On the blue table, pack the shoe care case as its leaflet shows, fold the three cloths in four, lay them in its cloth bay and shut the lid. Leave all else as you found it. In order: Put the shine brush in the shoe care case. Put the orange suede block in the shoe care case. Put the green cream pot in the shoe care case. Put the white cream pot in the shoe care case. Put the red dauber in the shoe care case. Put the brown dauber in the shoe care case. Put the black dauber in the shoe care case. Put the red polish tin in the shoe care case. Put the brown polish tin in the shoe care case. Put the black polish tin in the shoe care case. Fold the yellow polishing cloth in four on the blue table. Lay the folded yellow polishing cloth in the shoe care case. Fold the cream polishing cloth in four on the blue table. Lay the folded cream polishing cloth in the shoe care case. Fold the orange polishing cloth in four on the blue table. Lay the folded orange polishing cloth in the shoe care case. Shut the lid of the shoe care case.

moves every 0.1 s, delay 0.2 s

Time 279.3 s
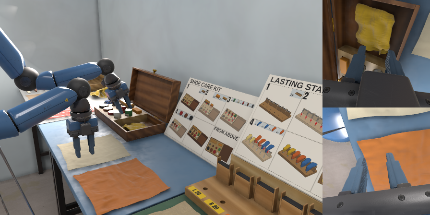C518 R431615470500600500585500552037e371571420 L457607565532593520420537453039e362561530

R503502520 L465507482495501508500
R503503523500502500500 L461510480495501509500
R504504526 L459512478494502510500
R504506528501501500500 L458514477494502510500
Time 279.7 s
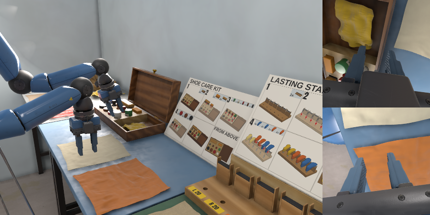C518 R432616476500600499586500551040e374571423 L445609559523596515417527452039e357564529

R504509530501501500500 L459517477494501509500
R504511531501502500500 L461520478495500508500
R504515530 L463523479495501508500
R504519527500501500500 L467526481495501507500
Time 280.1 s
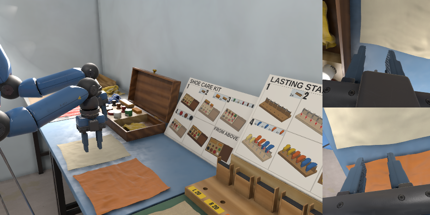C518 R434619489500600500587500549040e381571429 L427616549510599506413511452039e346568525

R503523519500501500500 L478529487497501505500
R502524511 L488529493498500503500
R501523505 L494525496
R500519502 L497520498
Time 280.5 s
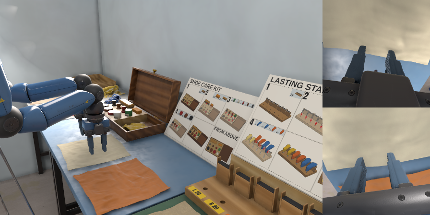C518 R436629499500600499588501547040e386571437 L415628542501600500412501453039e337570522

R500510500 L499511499
R500502500 L499503500
hold
L500500500
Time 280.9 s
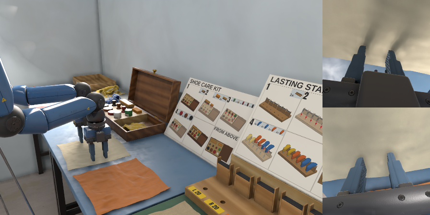C518 R436635500500600500588500547040e387570438 L413635541500600500412500452039e336570522

R500500500
R500502500 L500502500
R500503500 L500505500
R500502500 L500505500
L500503500
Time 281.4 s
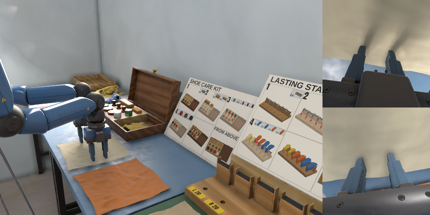C518 R436636500500600500588500547040e387570438 L413636541500600500412500452039e336570522

R500501500 L500503500
R500502500
R500503500 L500502500
R500503500500500500496 L500502500500500500497
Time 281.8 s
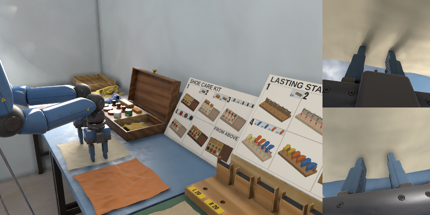C518 R436636500500600500588500547040e387570438 L413637541500600500412500452039e336570522

hold
hold
hold
hold
hold
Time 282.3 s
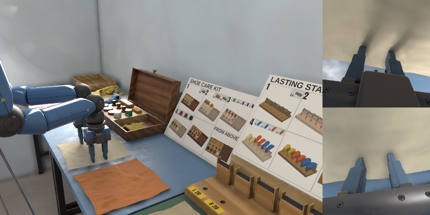C518 R436637500500600500588500547040e387570438 L413637541500600500412500452036e336570522

R500502500500500500496 L500502500500500500496
hold
R500502500500500500495 L500502500500500500496
R500503500
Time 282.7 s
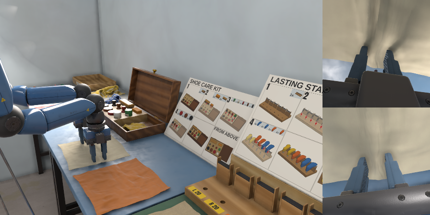C518 R436637500500600500588500547032e387570438 L413637541500600500412500452032e336570522

R500503500500500500497 L499502500499500500496
R500502500
R500502500500500500495 L500502500500500501495
hold
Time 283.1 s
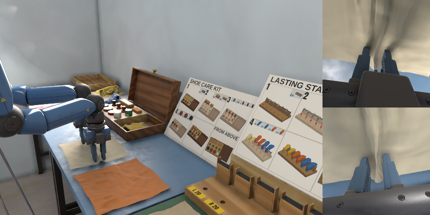C518 R436637500500600500588500547025e387570438 L413636541500600500412500452024e336570522

R500503500500500500496 L500502500500500500496
hold
R500502499500500500495 L499502500500500500496
hold
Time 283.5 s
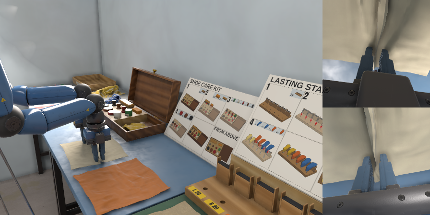C518 R436637500500600500588500547016e387570438 L414637541500600500412500452016e336570522

R500503500500500500496 L500503500499500500496
hold
hold
R500502500500500501495 L499502501500500501495
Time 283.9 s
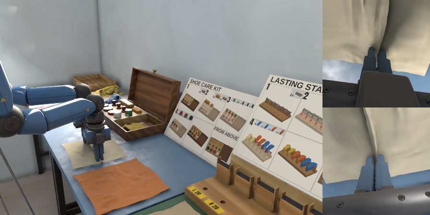C518 R436637500500600500588500547006e387570437 L414637541500600500412500452007e336570522

hold
R500503500 L500503500
hold
hold
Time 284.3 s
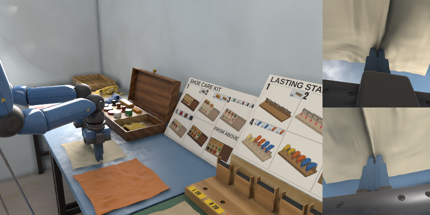C518 R436637500500600500588500547002e387570438 L413637541500600500412500452002e336570522

R500502500 L500502500
hold
hold
R501495500500500498500 L500495500501500498500
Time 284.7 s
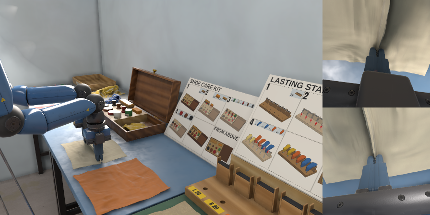C518 R436637500500600500588500547002e387570438 L413637541500600500412500452002e337570522

R502488501501499497500 L501488501501500497500
R503481502502499496500 L502481502502500496500
R504477502503499495500 L503478502503500495500
R505476503504499494500 L504476502504499494500
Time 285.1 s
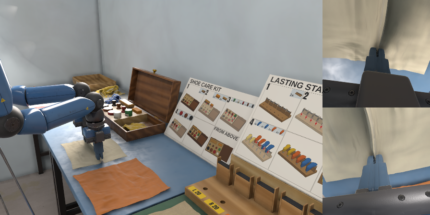C518 R436634501502600501588498548002e386571437 L414634542502600501412502452002e335570522

R507476504504499493500 L505476503504499493500
R509477505505499492500 L507476504505499492500
R511478507505499491500 L509477506506498491500
R512478508506499491500 L510478507506498490500
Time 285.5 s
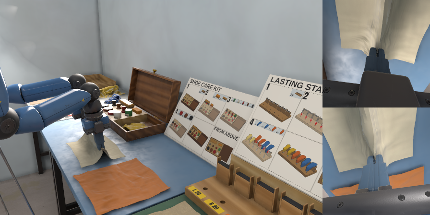C518 R439624502511599507586487549002e384571435 L415624543511599506413513452002e331571521

R514478508506498490500 L511479507506499490500
R515480509506498489500 L513480508506499490500
R516482510506498489500 L514482509506498489500
R516486510506499490500 L514486509506498490500
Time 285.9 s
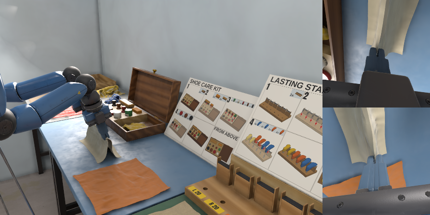C518 R444614505524596516582471549002e383571433 L420614545525596515417529452002e328571520

R515490509505499491500 L512490508505499492500
R512492508504499493500 L510492507504499493500
R509494506503499495500 L508494505503499494500
R505497503 L505497503
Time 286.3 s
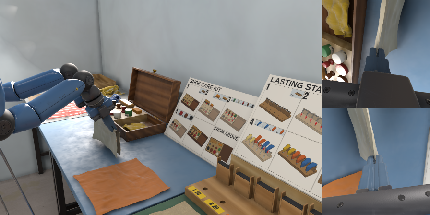C518 R451608509538589524576455547002e382571432 L426607549538589524424545453002e327571519

hold
R500500500500500499500
hold
hold
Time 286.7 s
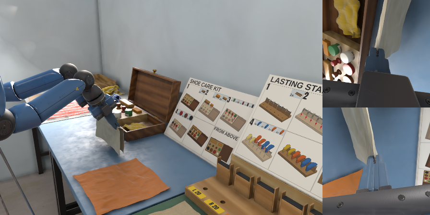C518 R453606511542587527573451547002e383571433 L428606551542587526427550454002e327571519

hold
hold
hold
hold
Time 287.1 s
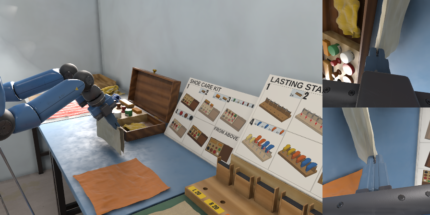C518 R453606511542587527573450547002e382571432 L428606551542587526427550454002e327571519

hold
hold
hold
hold
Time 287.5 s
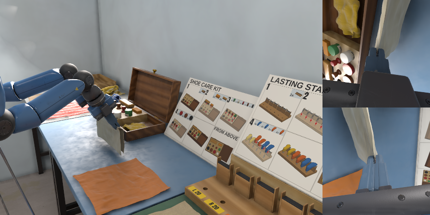C518 R453606511542587527573450547002e382571432 L428606551542587526427550454002e327571519

hold
hold
hold
hold
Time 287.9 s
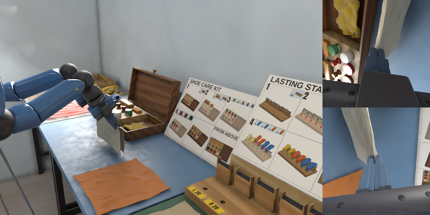C518 R453606511542587527573450547002e382571432 L428606551542587526427550454002e327571519

hold
hold
hold
hold
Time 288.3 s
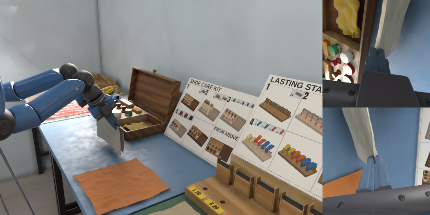C518 R453606511542587527573450547002e382571432 L428606551542587526427550454002e327571519

L499500500
R497504498501500499500 L497504498501500499500
R494508496 L494508496501500498500
R492511495501500498500 L492511495502500497500
R490512494502500497500 L490512494502500497500
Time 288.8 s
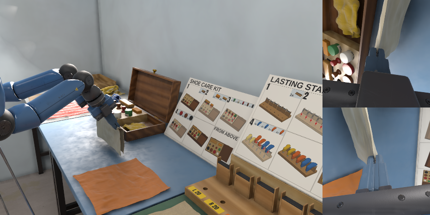C518 R453607511543586527573450547002e382571432 L428607550542586527427550454002e326571519

R488512492502500497500 L488512492502500497500
R487511491502500497500 L487511491
R487511491502500497500 L486511491501500498500
R487512492502500497500 L487512492502500497500
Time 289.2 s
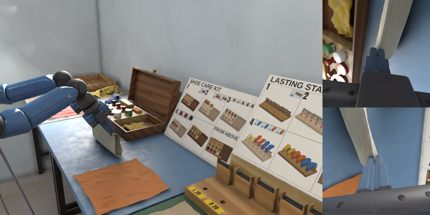C518 R449612508546584529571446545002e377571425 L423612548546584529429555455002e318571518

R488513492 L488513492502500497500
R488514492501500498500 L488514493501500498500
R489514493502500497500 L488514493501500498500
R489514493502500497500 L489514493502500497500
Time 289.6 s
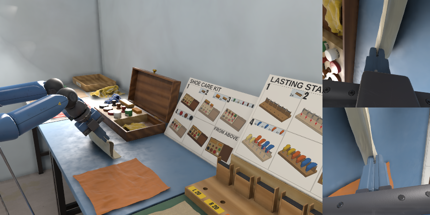C518 R443617504549582531569442544002e373571418 L418617544549581531431558457002e309571517

R489515493 L489515493
R489515493501500498500 L489515493501500498500
R490514493501500498500 L490514494501500498500
R491514494501499499500 L490514494501500499500
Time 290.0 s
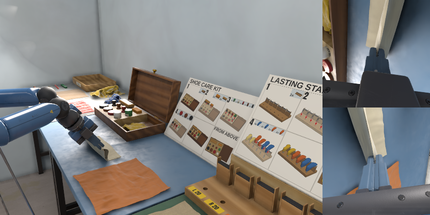C518 R438624501552579532567439543002e371570412 L413624541552579533433561458002e303570517

R492512495501500499500 L492512495501500499500
R493510496501500499500 L493511496501500499500
R495509497501500499500 L495509496
R496507497 L496506497500500499500
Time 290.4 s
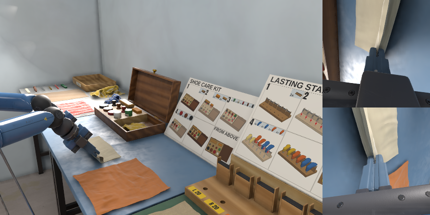C518 R434630499553578534565437542002e370569408 L409630538553577534435563459002e299569518

R497504498 L498504499
hold
L500499500
hold
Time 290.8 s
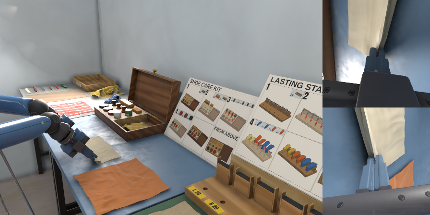C518 R432633497554577534565436541002e370569406 L407633537554577534435564459002e297568519

hold
R500499500500500500513 L500500500500500500513
hold
R500500500
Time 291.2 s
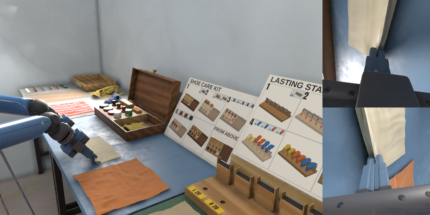C518 R432633497554577534565436541002e370569406 L407633537554577534435564459002e297568519

hold
hold
hold
hold
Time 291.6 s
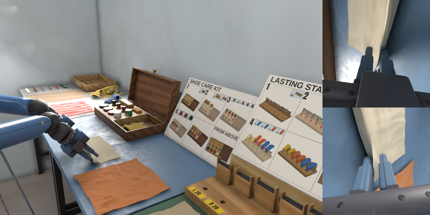C518 R432633497554577534565436541015e370569406 L407633537554577534435564459015e297568519

hold
R497500498 L496500497
R493499495499500501500 L492499495500500501500
R489498493498500503500 L489498493499500503500
R487497492498500504503 L488497492497500504503
R488494492496500506500 L489494493495500506500
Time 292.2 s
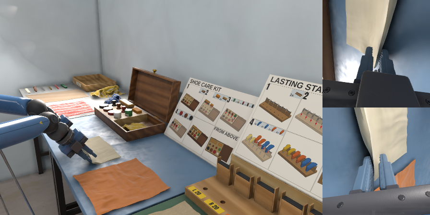C518 R430633496553578533566437542015e369568405 L404633536553578534434563459015e296568519

R490490493494500508506 L490490494495500509506
R493487496494500509500 L493488495495500509500
R496487498495500509509 L496487497494500508509
R498487498496500507500 L497486499495500507500
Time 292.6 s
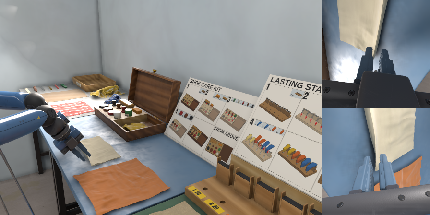C518 R425629493545585528571447546019e369568403 L400629533545585529428553455020e294567519

R498487498496500506500 L498487499496500506500
R499492499 L499492499498500504500
hold
hold
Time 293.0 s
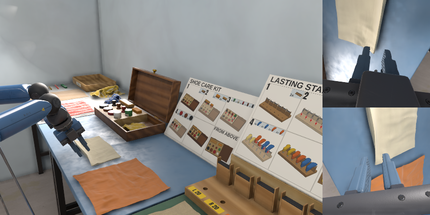C518 R424624492536590523576457549024e369569406 L398624532536590522424543451024e297568518

hold
R501498496499500501500 L503498499498496501503
R503496492498500503503 L505495498496492501506
R504494489497500505500 L507493498494488502500
R505494487496500505505 L508493497493486503510
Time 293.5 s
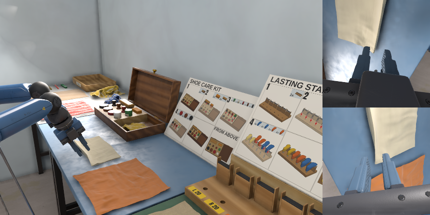C518 R424623491535591522576458549024e369569407 L399623532535591522424541449024e299569518

R505494486496500505500 L509493497493486503500
R505494486496500506500 L509493497493486503504
R505494487496500506500 L509493496493485503500
R504495488496500505504 L509494496492485503504
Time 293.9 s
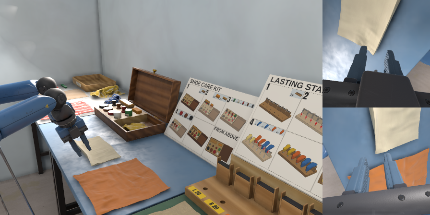C518 R426621486528594518579467551029e367569408 L402620530527594519435533432034e307570518

R504496489497501505500 L509495496492485503500
R503496489497501506500 L509495496493485503504
R503496490496500505500 L509496496494485503500
R503497491497500504500 L509498496494485502500
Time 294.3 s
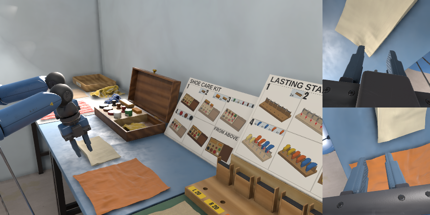C518 R428619481520597513582476552033e366569412 L406618529519597513451521415042e316571518

R503498492498500503500 L509498497496484502500
R503498492498500503503 L509498497497484502504
R502498492498500503500 L510498496497484501500
R503498493498500503500 L510498496497483501500
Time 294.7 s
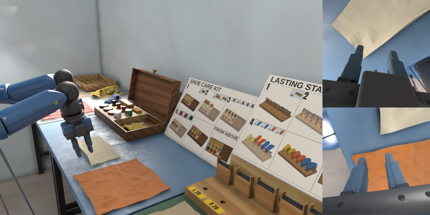C518 R429618476513599509583484553033e366570414 L410617527513599509472512405046e324571518

R503498493498500502500 L510498496497483502500
R502498493498500502500 L509498496497484502503
R502498493498500502500 L509498496498484501500
R502498494498500503500 L510498496498484501503
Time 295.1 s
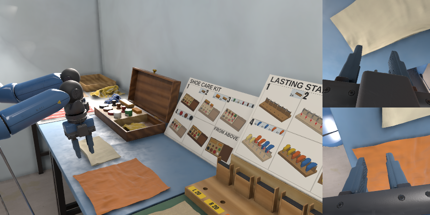C518 R430617473509599506584489554036e367570416 L415616525508599507497508400050e331571518

R502499495498500503500 L510499496497484502500
R502499495498500502503 L510499496497484502500
R501499495499500502500 L509499496497484501500
R501499496499500503500 L509499495497484501503
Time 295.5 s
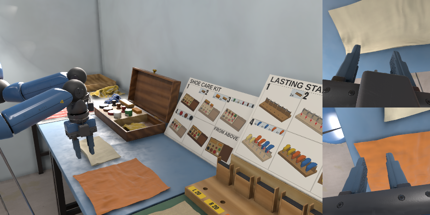C518 R431616471505600503584494554036e368570418 L419615524504600505522504403056e338570519

R500499497498500502500 L508499496498486501500
R500500498499500501500 L506500497498489501500
R500500498499500501500 L506499497498491501500
R501500498499500502500 L504499498499493501500
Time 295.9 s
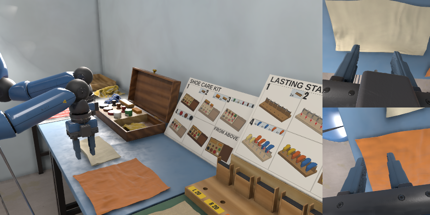C518 R432616469502600501584498554039e369571419 L423615522501600502544501410059e343569519

L502500499500496500500
hold
R499499500
hold
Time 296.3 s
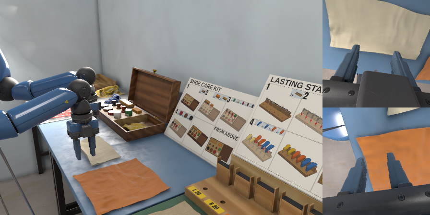C518 R432616468500600500584500554039e370571420 L425615521500600501554500416059e346568519

L500501500
L502509501
L503519501
L504526502
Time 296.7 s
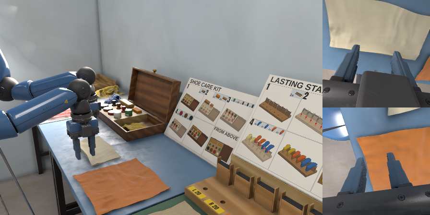C518 R432616468500600500584500554039e370571420 L425615521500600501554500416059e346568519

L505528503
L505526502
L504523501
L503519501
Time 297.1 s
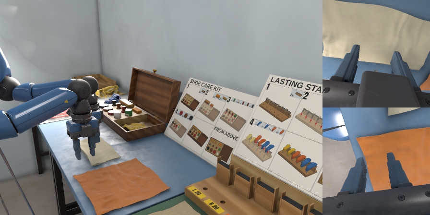C518 R432616468500600500584500554039e370571420 L427626522500600501554500416059e347568519

L502515501
L501508501
hold
hold
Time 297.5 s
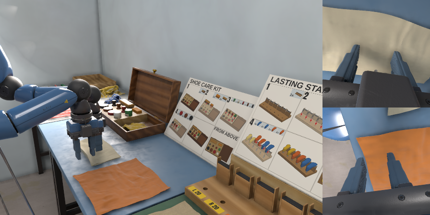C518 R432616468500600500584500554039e370571420 L428635522500600501554500416059e349567519

hold
L500501500
L500504500
L500506500
L500506500
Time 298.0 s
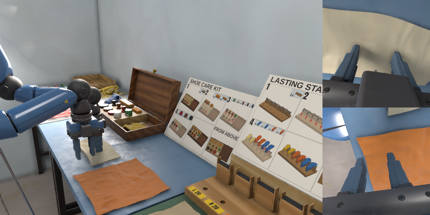C518 R432616468500600500584500554039e370571420 L428635522500600501554500416059e349567519

hold
hold
hold
L500504500
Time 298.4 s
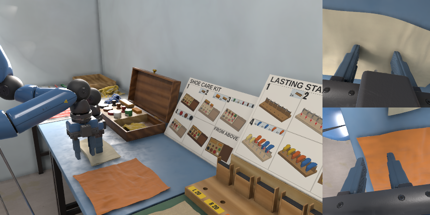C518 R432616468500600500584500554039e370571420 L428636522501600501554500416059e349567519

L499503500500500500496
hold
hold
hold
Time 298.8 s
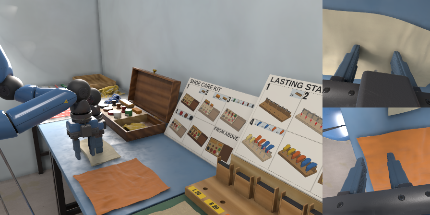C518 R432616468500600500584500554039e370571420 L428636522501600500553500416059e349567519

L499504500500500500496
hold
L499503500500500501496
hold
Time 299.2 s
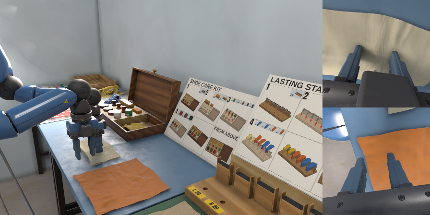C518 R432616468500600500584500554039e370571420 L428636522501600501553500416052e349567519

L499503500500500500496
L499504500
L499504500500500500495
L499503500
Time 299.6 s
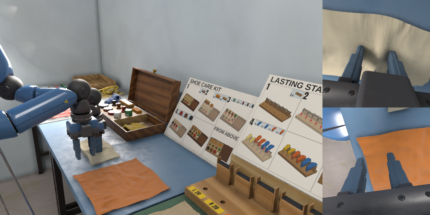C518 R432616468500600500584500554039e370571420 L429636522501600500553500416045e349567519

L499503500500500501496
hold
L499504500500500500495
hold
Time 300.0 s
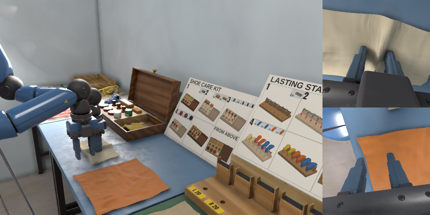C518 R432616468500600500584500554039e370571420 L429636522500600500553500416036e349567519

L498503500500500500496
hold
L499503500500500501496
hold
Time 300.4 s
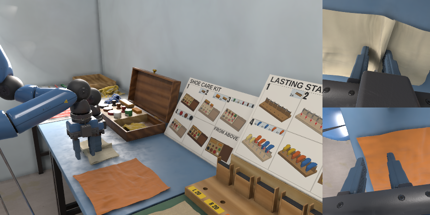C518 R432616468500600500584500554039e370571420 L429636522501600500553500415028e349567519

L499503500500500500495
hold
L498504500500500500496
hold
